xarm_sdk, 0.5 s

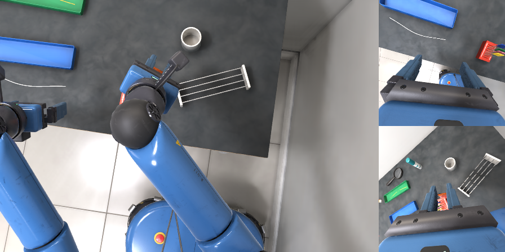R 588 164 1038, 61 1 -79, -30 -92 -24, 25. L 472 416 981, 30 4 -95, 12 -99 0, 94. Camera 406 75 1749, 10 1 -100, 15 -99 0
right.set_servo_cartesian([587.6, 164.3, 1037.7, -163.0, -34.3, -27.9])
right.set_gripper_position(229)
left.set_servo_cartesian([471.6, 416.4, 980.5, 180.0, -17.8, 6.9])
left.set_gripper_position(850)

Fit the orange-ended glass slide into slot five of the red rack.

right.set_servo_cartesian([585.2, 210.4, 1035.4, -180.3, -37.7, -2.2])
right.set_gripper_position(187)
left.set_servo_cartesian([471.6, 416.3, 980.6, 180.0, -17.8, 6.9])
